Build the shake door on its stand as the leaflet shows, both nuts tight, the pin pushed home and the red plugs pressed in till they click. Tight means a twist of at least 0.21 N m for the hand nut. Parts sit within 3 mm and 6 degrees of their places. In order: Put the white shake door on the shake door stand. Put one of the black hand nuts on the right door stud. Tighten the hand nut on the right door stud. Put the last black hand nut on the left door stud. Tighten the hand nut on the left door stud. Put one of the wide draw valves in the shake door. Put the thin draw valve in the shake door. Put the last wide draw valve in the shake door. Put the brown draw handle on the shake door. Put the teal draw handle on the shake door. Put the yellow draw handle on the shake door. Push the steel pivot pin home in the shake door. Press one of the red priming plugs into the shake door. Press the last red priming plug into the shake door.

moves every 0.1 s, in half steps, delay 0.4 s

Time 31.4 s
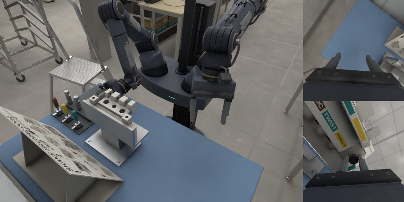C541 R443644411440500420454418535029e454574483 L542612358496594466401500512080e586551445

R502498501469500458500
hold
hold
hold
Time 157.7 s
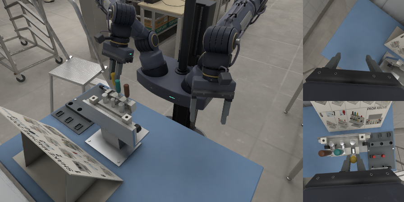C541 R464613412479594472420500560018e450564502 L542612359496594466401500512080e586551445

hold
hold
hold
hold
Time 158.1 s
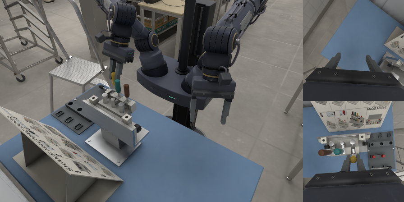C541 R465613413479594472420500560018e450564503 L542612358496594466401500512080e586551445

R502498504
hold
R502496501
R498496499
R495498496
R492500494
R493500492
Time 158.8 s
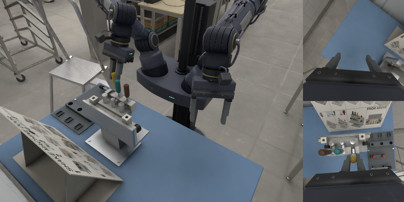C541 R465613413479594472420500560018e450564503 L542612358496594466401500512080e586551445

R493498492
R495498493
R494498495
R492498494
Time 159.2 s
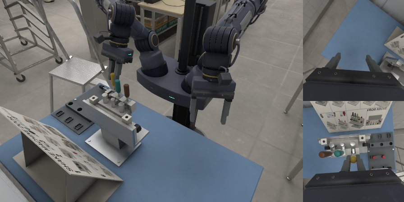C541 R464613412479594472420500560018e450564502 L542612358496594466401500512080e586551445

R493498492
R495500493
R497500495
R497498498
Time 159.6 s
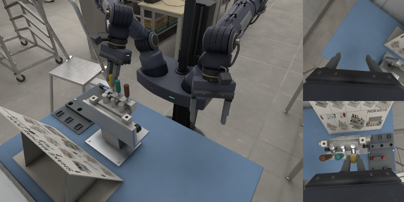C541 R462613410479594472420500560018e450565501 L542612358496594466401500512080e586551445

R498498499
hold
hold
R500498503500500500510
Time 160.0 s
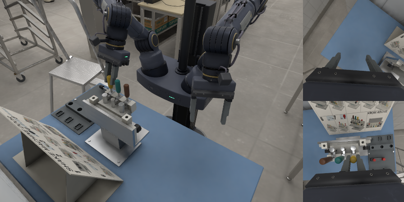C541 R461613408479594472420500560018e450566499 L542612358496594466401500512080e586551445

R500498503500500500509
hold
hold
hold
hold
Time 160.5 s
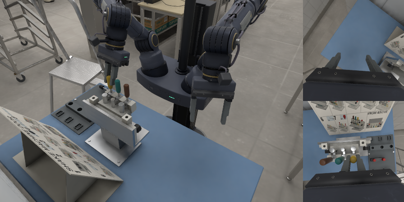C541 R461613408479594472420500560018e450566499 L542612358496594466401500512080e586551445

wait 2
R502484507
R506468512
R511444521
R508430529
R476444537
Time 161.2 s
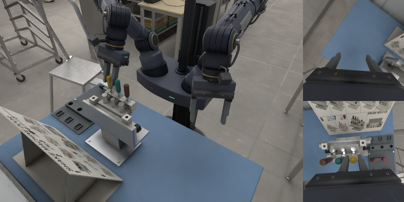C541 R461613408479594472420500560027e450566499 L542612358496594466401500512080e586551445

R442474541e479496542
R413500546e469502552
R406512548500504497507e470500558
R417526554498514493500e477496561
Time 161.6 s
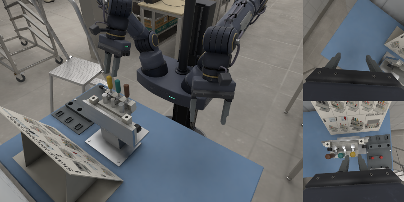C541 R462603411479594472420500560027e452563502 L542612358496594466401500512080e586551445

R438538558497522490500
R463554563497534485500
R478564567495544481500
R487572571493550477500
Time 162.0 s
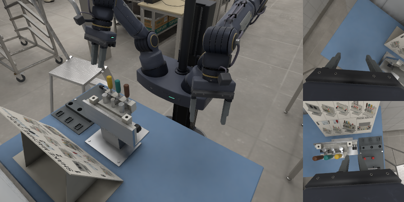C541 R447602420480594472421501561027e447562512 L542612358496594466401500512080e586551445

R493572571493550477500
R493574571494552475500
R494572569494550475500
R493574571494552475500
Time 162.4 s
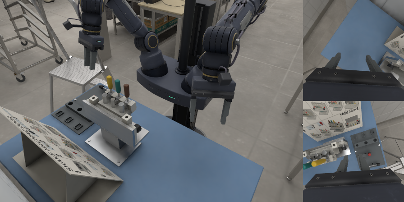C541 R437614434484595474441512580034e448559530 L542612359496594466401500512080e586551445

R493574571493552477500
R493574571493552477500
R494572569493550477500
R494572569494550475500
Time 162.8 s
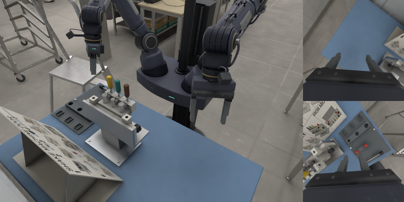C541 R436628446490596474471522593034e452557538 L542612359496594466401500512080e586551445

R492572568494550475500
R492570565495550478500
R492566562493546479500
R496548548495536483500
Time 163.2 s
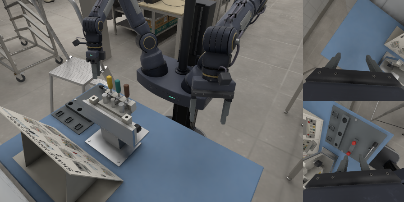C541 R434645462497596471516529594034e459554546 L542612359496594466401500512080e586551445

R498530532497522490500
R499514514500510497500
hold
R502500501500500500500
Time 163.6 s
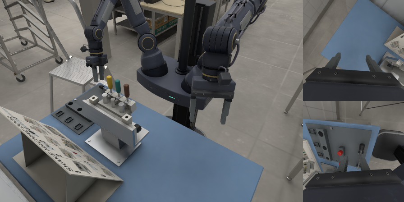C541 R432660475502594467551527581034e460554547 L542612359496594466401500512080e586551445

hold
hold
hold
hold
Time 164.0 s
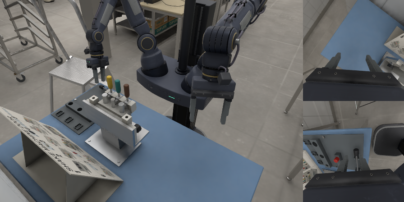C541 R432663478503594466558526577034e459554547 L542612359496594466401500512080e586551445

R500514503
R500530503e467516500
R502540501
R502540501
R502530501
R502518501
R502506501
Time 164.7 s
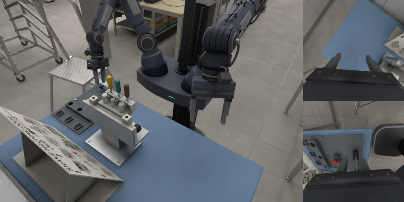C541 R432667478503594466558526577034e454557547 L542612359496594466401500512080e586551445

hold
hold
R502500501500500500466
hold
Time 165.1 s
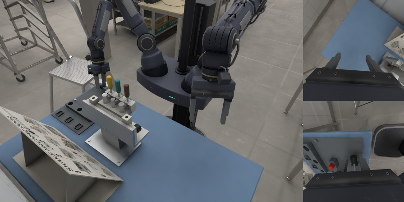C541 R432673478503594466558526577034e450559546 L542612359496594466401500512080e586551445

hold
hold
hold
hold
hold
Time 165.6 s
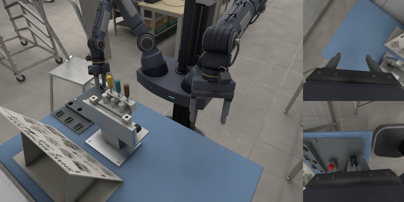C541 R432673478503594466558526577027e450559546 L542612359496594466401500512080e586551445

hold
R500488503
R500474500
R498456493
R495442481
R488432460
R483430441
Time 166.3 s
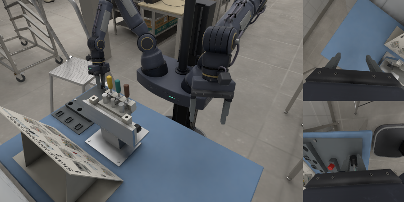C541 R432672478503594466558526577020e451559546 L542612359496594466401500512080e586551445

R479428430
R479428427
R478426424
R478428424
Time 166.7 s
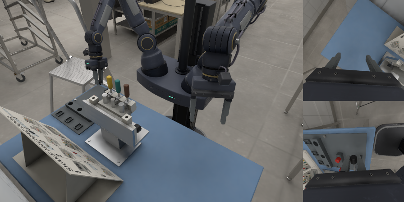C541 R430659472503594466558526577020e456556546 L542612359496594466401500512080e586551445

R479430427
R480432428e465520464
R489440433
R502456443
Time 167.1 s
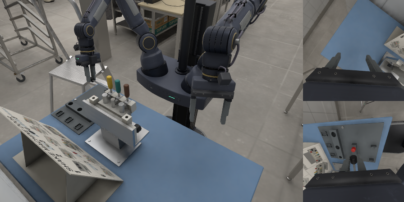C541 R426646458503594467558526577020e453557543 L542612359496594466401500512080e586551445

R516474454
R524486463500500500500
R523494475
R517496485
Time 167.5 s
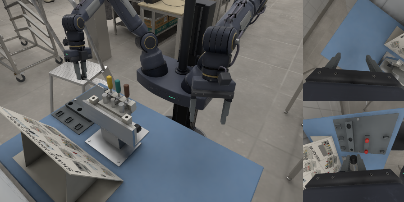C541 R422633443503594467558526578020e446560535 L542612359496594466401500512080e586551445

R509498495
hold
hold
hold
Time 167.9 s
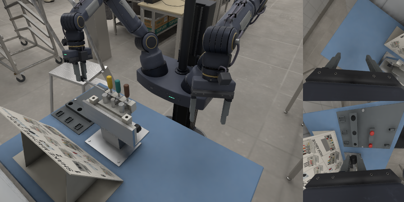C541 R426629435503594467558526578020e444561529 L542612359496594466401500512080e586551445

R502498501
R503498500
R507498498
R511500496
R517500491
R521498486
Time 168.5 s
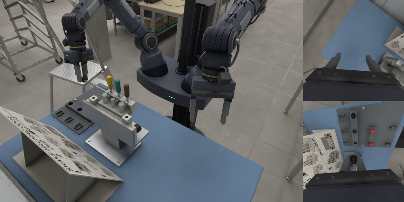C541 R427629434503594467558526577020e444561529 L542612359496594466401500512080e586551445

R528498481
R534498476
R538498474500498500500
R540498473
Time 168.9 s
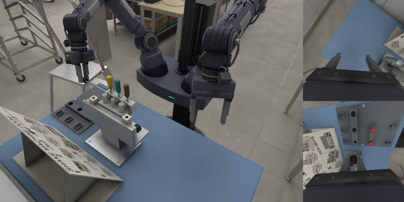C541 R429630432503594467558526577020e445561527 L542612359496594466401500512080e586551445

R540498473
R538498474
R540498475e499506476
R540498475e497506475
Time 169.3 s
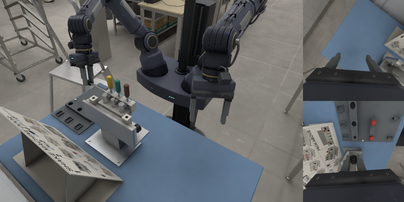C541 R436630427503594467557526578020e445562523 L542612359496594466401500512080e586551445

R540498473
R538498474
R533500478
R528498481
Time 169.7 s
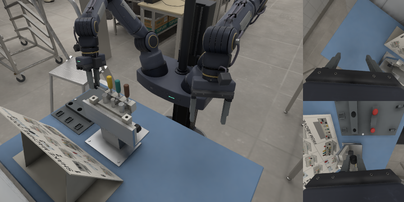C541 R443630422503594467557526578020e445562519 L542612359496594466401500512080e586551445

R521496486
R517498491
R511498496
R506498499
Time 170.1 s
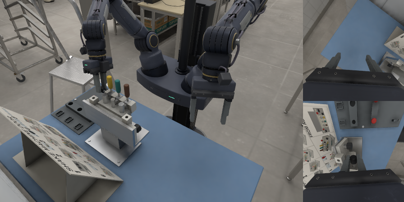C541 R450630416503594467557525578020e446563513 L542612358496594466401500512080e586551445

hold
hold
hold
R503498500500500500510
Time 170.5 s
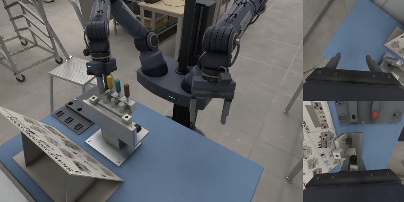C541 R454630414503594467557526578020e447563511 L542612358496594466401500512080e586551445

R503498500500500500508
hold
hold
R500500503
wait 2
R500498503
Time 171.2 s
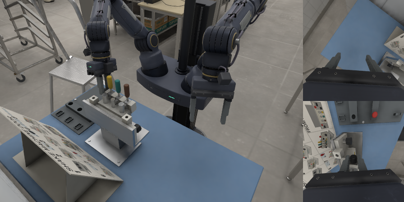C541 R454629413503594467557525578028e447563510 L542612359496594466401500512080e586551445

hold
R500496503
R498484506
R494472513
R484464530
R472468549
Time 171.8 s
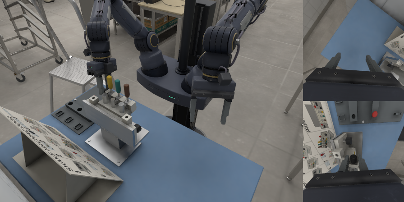C541 R454630413503594467557525578028e447563510 L542612358496594466401500512080e586551445

R458486569500498500500
R452506580500492503506e500490571
R462522567501480506500
R474530549501468511500
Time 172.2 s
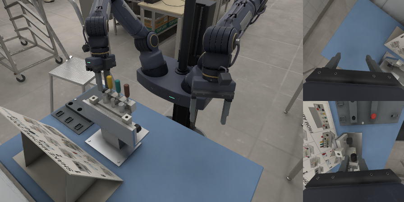C541 R452624417503594467557526578028e448561516 L542612358496594466401500512080e586551445

R488534528503456515500
R496536518504450518500
R500536513504446518500
R502538514502444520500
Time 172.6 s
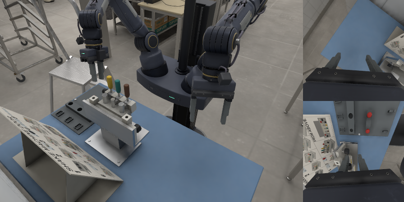C541 R444625430503594467552527581028e448559527 L542612359496594466401500512080e586551445

R502538514502444520500
R500536513502446520500
R500536513505446519500e479516494
R498536512504446518500e478516495
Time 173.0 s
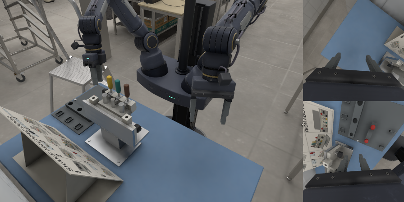C541 R442633434503595470518529594034e446560528 L542612358496594466401500512080e586551445

R500536513504444518500e481514495
R500534513502444520500e482512496
R500536513502444520500
R500536510502448520500
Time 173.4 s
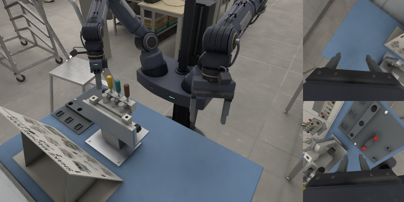C541 R442642437501596474471525592034e442563528 L542612359496594466401500512080e586551445

R501538511502446520500
R500536513504446518500
R498532512504448518500
R500532510504450518500
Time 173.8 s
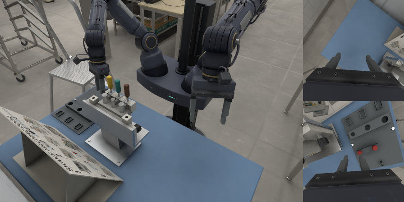C541 R442649439498597475435518574034e439566527 L542612359496594466401500512080e586551445

R501524508502464514500
R499516507501476508500e489512501
hold
R500502503500496500500
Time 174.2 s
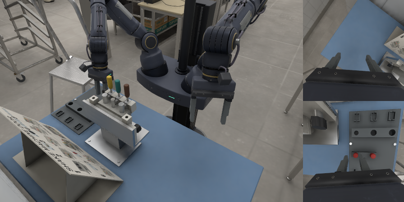C541 R442657441494597476410505543034e436568526 L542612359496594466401500512080e586551445

R502498501
hold
hold
hold
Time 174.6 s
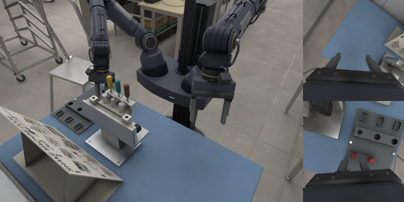C541 R441660442493597475404500529034e435570526 L542612359496594466401500512080e586551445

R502514501
R502528501499500502500
R502536501
R502534501
R502526501
R500514503
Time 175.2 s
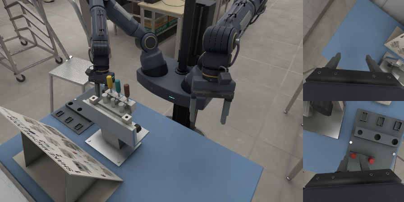C541 R442662442493597475404501529034e434570525 L542612359496594466401500512080e586551445

R500506503
hold
hold
R502498501500500500466
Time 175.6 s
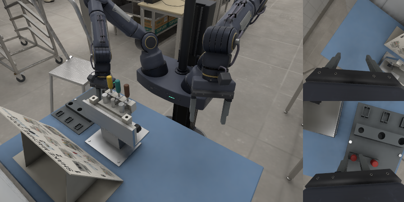C541 R442668442492597475404500529034e433572523 L542612359496594466401500512080e586551445

hold
hold
hold
hold
hold
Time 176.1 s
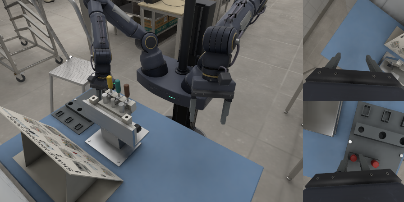C541 R442669442493597475404500529034e433572522 L542612359496594466401500512080e586551445

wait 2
R502488501
R500476500
R498454499
R495436493
R490418484e512486514
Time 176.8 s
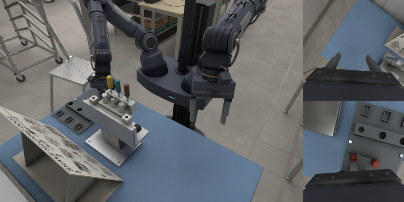C541 R442669442493597475404500529019e433572522 L542612359496594466401500512080e586551445

R485406473e508490506
R483396464e508492496
R484396459e508496483
R489400453e505500468
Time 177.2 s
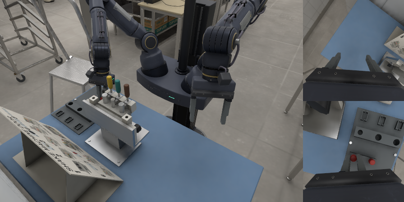C541 R441661441492597475404500529019e435569525 L542612359496594466401500512080e586551445

R495408445e503506454
R499414433e502510436
R506422428e507514424
R517428424e514514414
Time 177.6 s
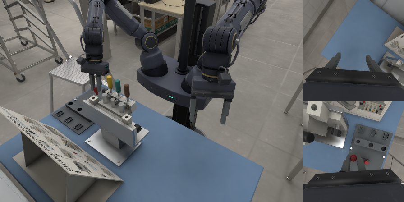C541 R438640434493597475404500529019e437568525 L542612359496594466401500512080e586551445

R530444424e521516412
R547462425e528516413
R563476427e537516415
R576488430e545516418
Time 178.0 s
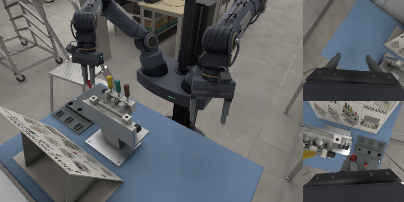C541 R438620419493597475404500529019e439570509 L542612359496594466401500512080e586551445

R584494429e550518417
R587500429
R585502432
R586504430
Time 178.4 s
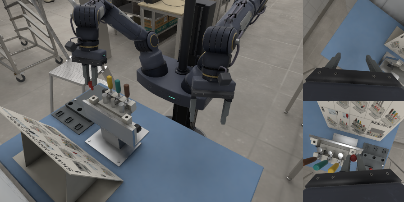C541 R446614405493597476404500529019e444572496 L542612358496594466401500512080e586551445

R585510435
R570520451
R548530469
R520528488
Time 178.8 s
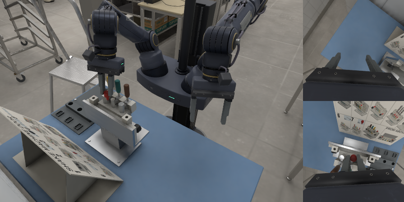C541 R466613388493597476404500529019e460578475 L542612358496594466401500512080e586551445

R508522499
R499510504500500500500
R499502504
hold
